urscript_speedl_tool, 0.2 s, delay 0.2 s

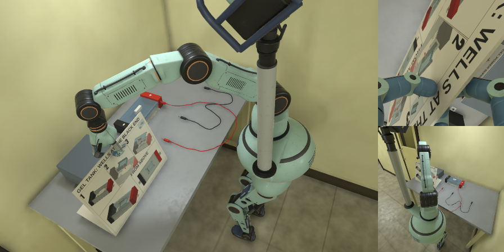R -361 826 636, 1 100 1, -89 0 46, 3, tips 0 -13 132, 7 4 132, -6 4 132. Base. Camera 1078, -7 74 67, 100 9 0

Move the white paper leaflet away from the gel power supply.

speedl(in_tool([-0.005, -0.037, -0.059, 0.00, 0.00, 0.00]), a=5)
rq_move(255)
set_thumb([0.000, 0.010, -0.005])
set_index([-0.007, -0.006, -0.005])
set_middle([0.014, -0.009, -0.014])
set_base([0.000, 0.000, 0.00])
